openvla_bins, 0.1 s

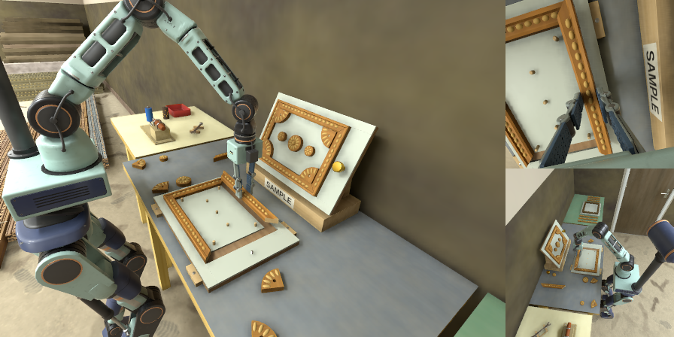R -28 72 894, -3 87 50, 83 -26 50, 28. Base. Camera 558, 4 -87 -49

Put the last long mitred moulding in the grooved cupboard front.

128 130 129 128 128 129 34 128 128 128
